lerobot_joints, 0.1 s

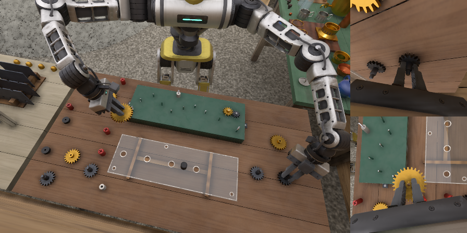R joints 115 62 -118 98 -57 72 -67, 437 -255 964, -4 41 -91, 100 8 0, 15. L joints 90 43 -111 44 -55 57 -48, 629 376 866, 33 -27 -91, 64 77 0, 15. Torso joints 378. Base. Camera 809 -50 1559, -51 0 -86, -4 100 2
{"right_j1.pos": 114.8, "right_j2.pos": 62.5, "right_j3.pos": -118.1, "right_j4.pos": 98.5, "right_j5.pos": -57.0, "right_j6.pos": 72.2, "right_j7.pos": -67.2, "right_grip.pos": 14, "left_j1.pos": 89.6, "left_j2.pos": 42.6, "left_j3.pos": -111.2, "left_j4.pos": 43.9, "left_j5.pos": -55.1, "left_j6.pos": 57.0, "left_j7.pos": -48.5, "left_grip.pos": 14, "t1.pos": 378.3, "forward.pos": 0.0, "left.pos": 0.0, "turn_left.pos": 0.0}

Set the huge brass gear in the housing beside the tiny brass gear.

{"right_j1.pos": 114.1, "right_j2.pos": 55.4, "right_j3.pos": -116.1, "right_j4.pos": 102.5, "right_j5.pos": -56.9, "right_j6.pos": 67.8, "right_j7.pos": -58.7, "right_grip.pos": 0, "left_j1.pos": 89.7, "left_j2.pos": 42.7, "left_j3.pos": -111.2, "left_j4.pos": 44.0, "left_j5.pos": -55.2, "left_j6.pos": 57.1, "left_j7.pos": -48.4, "left_grip.pos": 0, "t1.pos": 378.0, "forward.pos": -0.2, "left.pos": 0.0, "turn_left.pos": 0.0}
